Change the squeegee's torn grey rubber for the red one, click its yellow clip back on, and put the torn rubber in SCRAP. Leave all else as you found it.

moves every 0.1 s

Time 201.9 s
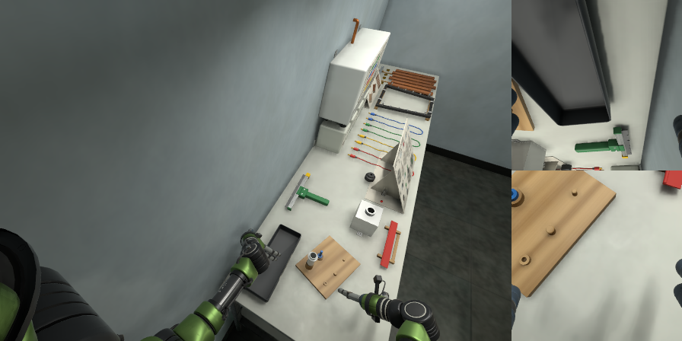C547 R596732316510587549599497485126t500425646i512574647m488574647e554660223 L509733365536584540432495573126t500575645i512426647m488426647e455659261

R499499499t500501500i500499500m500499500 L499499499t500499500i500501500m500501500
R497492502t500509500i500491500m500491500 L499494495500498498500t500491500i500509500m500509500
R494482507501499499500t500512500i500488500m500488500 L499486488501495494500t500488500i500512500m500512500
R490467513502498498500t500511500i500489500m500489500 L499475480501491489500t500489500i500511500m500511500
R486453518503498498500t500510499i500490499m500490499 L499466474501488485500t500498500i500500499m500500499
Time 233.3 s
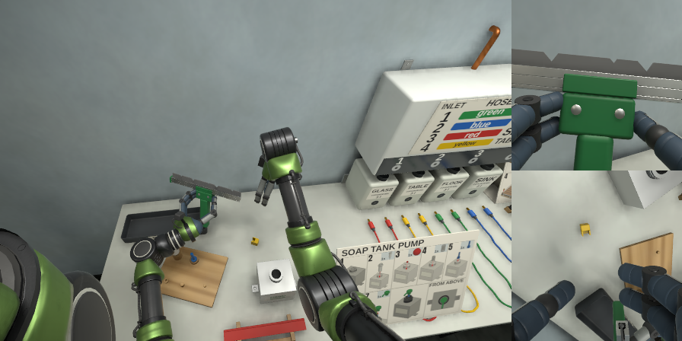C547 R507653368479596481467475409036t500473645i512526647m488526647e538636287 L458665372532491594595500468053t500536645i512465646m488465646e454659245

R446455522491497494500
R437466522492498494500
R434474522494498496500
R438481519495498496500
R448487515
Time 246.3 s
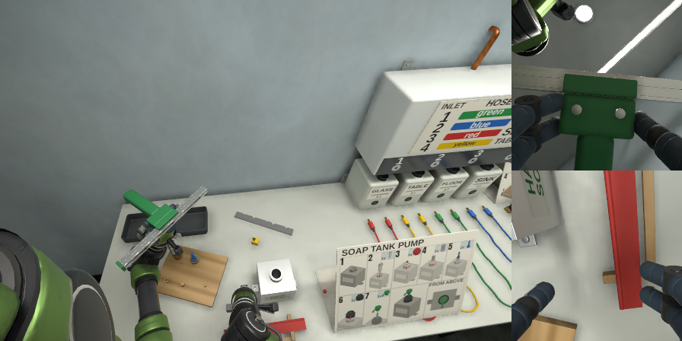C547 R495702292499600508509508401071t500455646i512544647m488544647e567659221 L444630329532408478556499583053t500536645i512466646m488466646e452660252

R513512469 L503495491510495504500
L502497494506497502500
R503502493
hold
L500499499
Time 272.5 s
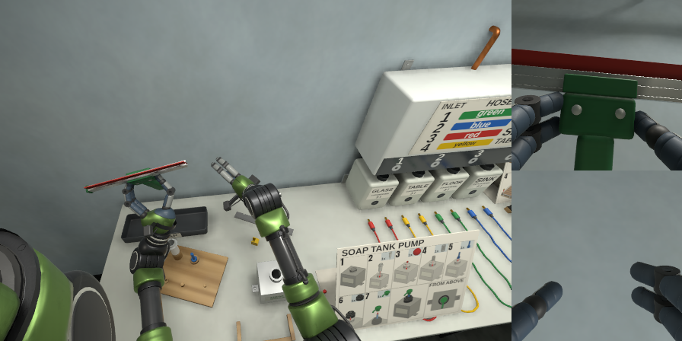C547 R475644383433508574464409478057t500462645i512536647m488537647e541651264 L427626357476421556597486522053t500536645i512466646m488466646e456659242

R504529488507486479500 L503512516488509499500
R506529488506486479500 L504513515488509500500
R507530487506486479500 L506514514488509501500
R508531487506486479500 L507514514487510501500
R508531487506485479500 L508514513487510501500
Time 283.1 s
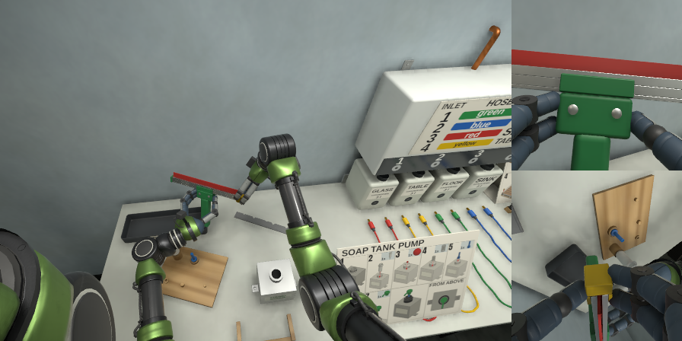C547 R490657368448583479473461412014t500486644i512517646m488517646e539636287 L459666373532492594595500468053t500533644i512463646m488463647e454659245

hold
R504499499t500521489i500485494m500485494
Rt500507500i500495500m500495500
Rt500474508i500525506m500525506
Rt500452505i500541504m500541504
Rt500449500i500543500m500543500
Rt500463495
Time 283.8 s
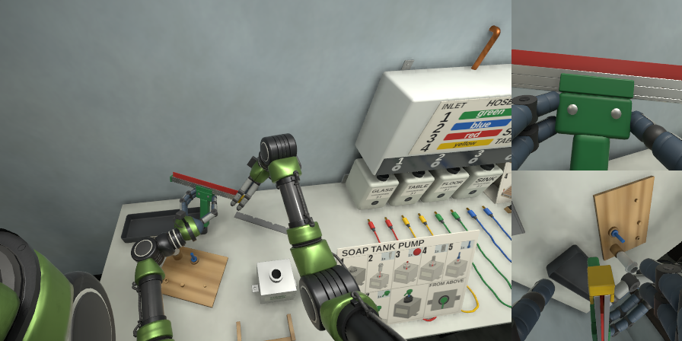C547 R491657368448583479473461412089t500445651i512552652m488552652e539636287 L458666373532492594595500468053t500533644i512463646m488463647e454659245

Rt500480495i500522495m500522495
Rt500490497i500514496
Rm500509497
R503495499t500507499i500494498m500494498
R507489501t500511499i500489499m500489499
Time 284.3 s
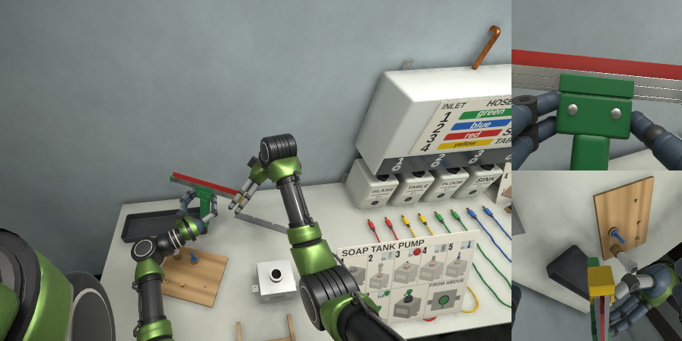C547 R491657368448583479473461412126t500427646i512571647m488571647e539636287 L458666373532492594595500468053t500533644i512463646m488463647e454659245

R511484500t500511500i500489500m500490500
R514483495501501498500t500511500i500489500m500489500
R514493485502502495500t500512500i500488500m500489500
R511509472503504492500t500512500i500489500m500489500
R510527464504505488500t500511500i500489500m500489500
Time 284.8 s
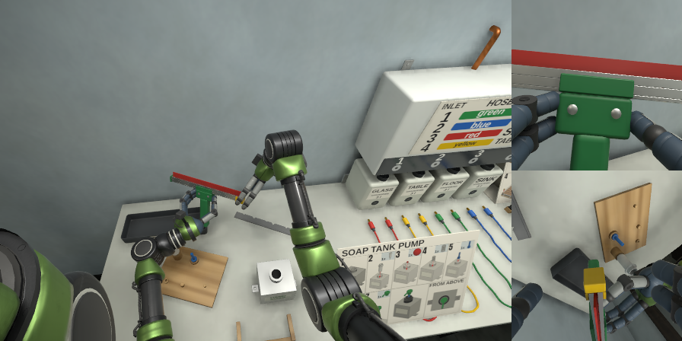C547 R496653365451585482470464412089t500446646i512552647m488552647e540637285 L458666373532492594595500468053t500533644i512463646m488463647e454659245

R511539463505506486500t500504500i500497500m500497500
R515547470506505485500t500515500i500488500m500488500
R519551480506503484500t500501500i500499500m500499500
R523553491506502484500t500515498i500488499m500488499
R526553501505500484500t500497500i500501500m500501500
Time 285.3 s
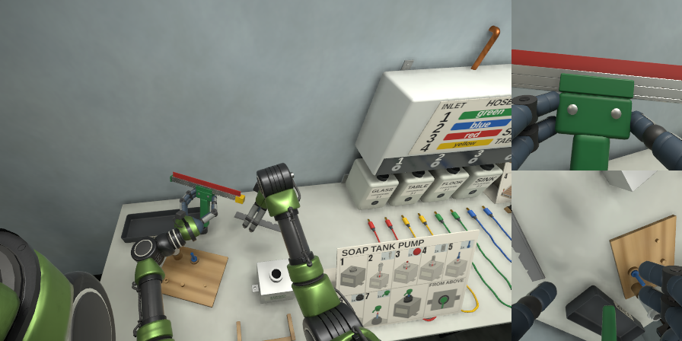C547 R502671356468594491459477412067t500458646i512542647m488543647e541648271 L459666373532492594595500468053t500533644i512463646m488463647e454659246

R527553510505499485500t500497500
R528551516505498486500m500504500
R528549521505498487500
R528547525504497488500
R528545529504497489500
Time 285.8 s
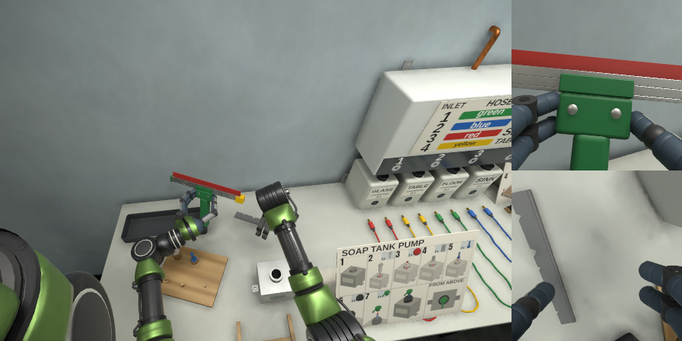C547 R512691362486599496458490410071t500455646i512543647m488544647e543649268 L458666373532492594595500468053t500533644i512463646m488463647e454659245

R527544532504496490500
R525540531504496491500
R522534528503497492500
R516524521503498494500
R510514512
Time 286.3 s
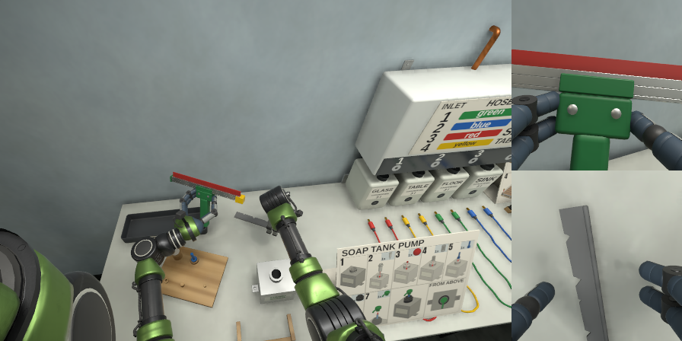C547 R522707374499600499461499408071t500455646i512544647m488544647e542645276 L458666373532492594595500468053t500533644i512463646m488463647e454659245

hold
hold
hold
hold
R501504500500499500500t500503495i500496494m500496494 Lt500466487i500527494
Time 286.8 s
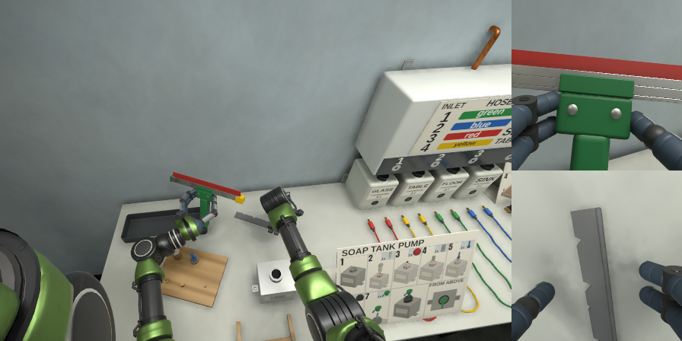C547 R523708375500600500462500408071t500455645i512543647m488543646e542644277 L458666373532492594595500468053t500533644i512463646m488463647e454659245

R501510500500498500500t500505493i500495493m500495493
R502517501500497500500t500505493i500496493m500496493
R502522501500496500500t500504493i500496493m500496493
R502523501t500504493i500496493m500496493
R501522500t500505493i500496493m500496493
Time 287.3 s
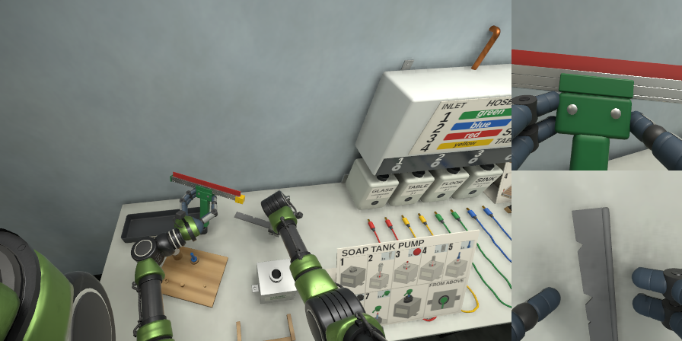C547 R523716376500600500465500406054t500463634i512534635m488535635e542643278 L458666373532492594595500468053t500533644i512462646m488462647e454659245

R501519500500499500500t500505494i500496495m500496495
R501516499t500505497i500496497m500495497
R501512499t500505498i500495498m500495498
R501508499i500496499m500496499
R501505499t500505500i500495500m500495500
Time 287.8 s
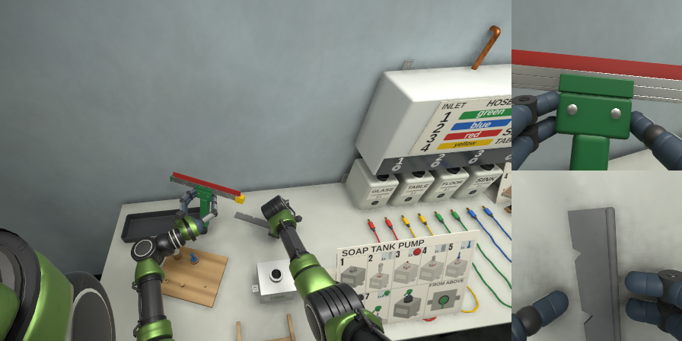C547 R524721376500600500466500406040t500471629i512528630m488528630e542642280 L458666373532492594595500468053t500533644i512462646m488462647e454659245

Rt500505500i500495500m500495500
Rt500505500i500495500m500495500
Rt500505500i500495500m500495500
Rt500505500i500495500m500495500
Rt500505500i500495500m500495500
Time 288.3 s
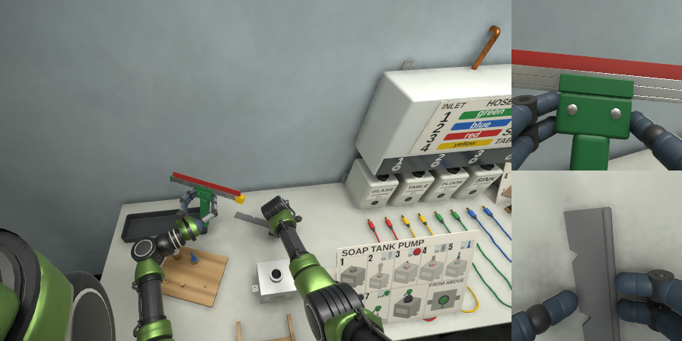C547 R524722377500600500466500406026t500478629i512521631m488521630e542642280 L458666373532492594595500468053t500533644i512462646m488462647e454659245

Rt500505500i500495500m500495500
Rt500504500i500495500m500495500
Rt500504500i500501500m500501500
Rt500500501i500499499m500499499
Rt500502499i500497499m500497499
Rt500503498i500496498
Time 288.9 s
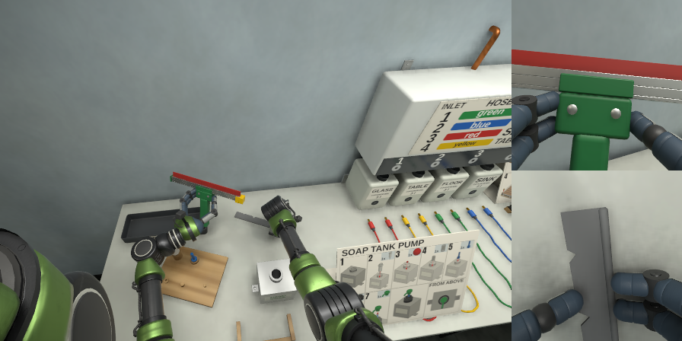C547 R524722377500600500466500406020t500481629i512519631m488519631e542642280 L458666373532492594595500468053t500533644i512462646m488462647e454659245

R500500498i500496499 L501500499499500500500
R500498498 L505503502496498501500
R501494498t500504498m500496499 L510508506491496501500
R501485498t500505498 L514513512485494502500
R501475499 L515517517480493502500
R505464498t500506497i500495498m500495498 L512518520477492502500
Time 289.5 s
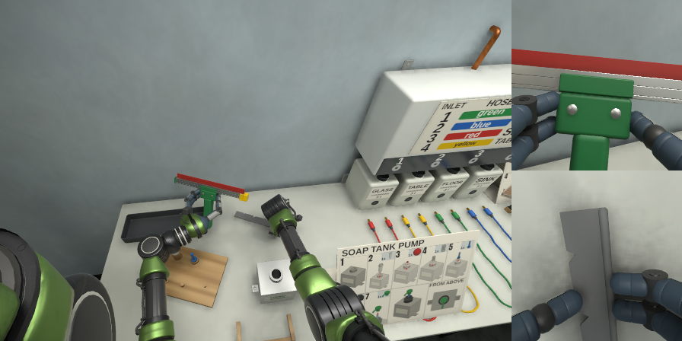C547 R524718376500600500466500406020t500481629i512518631m488519631e542643279 L462670376527505596596497473053t500533644i512462646m488462647e454659244

R509457497 L507518523476491502500
R519451494 L503517525475491502500
R528447492 L501517525475491503500
R533445491 L501517526475491503500
R535443491 L502517525475490503500
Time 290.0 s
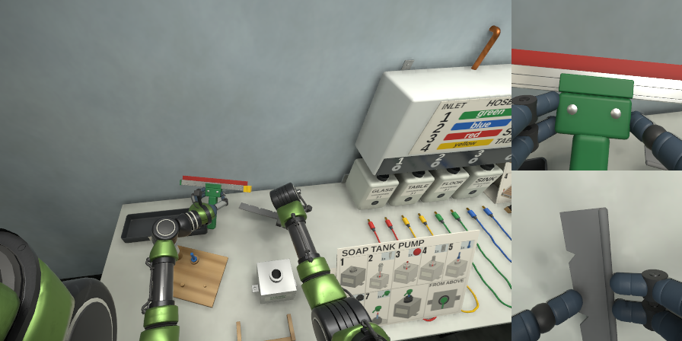C547 R531700375500600500466500406020t500481629i512518631m488518631e546646274 L463678386515537591599494486053t500533644i512462646m488462647e451660252

R533441491 L506518525475490502500
R531439491 L512520523475490502500
R526437492 L521522521475491502500
R523436493 L531525519475491503500
R517435494 L543527516476491503500
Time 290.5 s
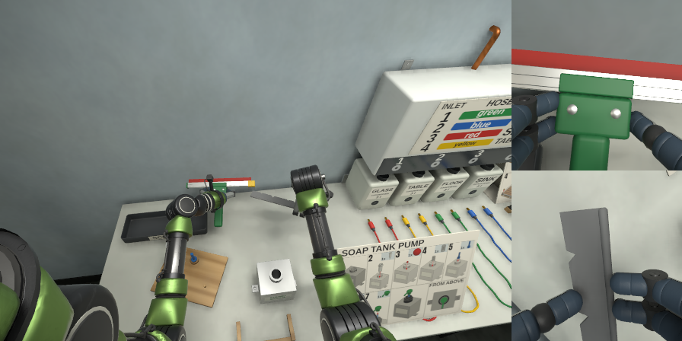C547 R542677372500600500466500406020t500481629i512518631m488518631e550647273 L468688395503566575600495501053t500533644i512462646m488462647e450659267

R513433496 L553529512476491502500t500465486m500528494
R506433497 L562530508478492502500
R500432499 L567530504480493501500
R492433501 L570529501483494501500
R484434503 L570529498485495501500
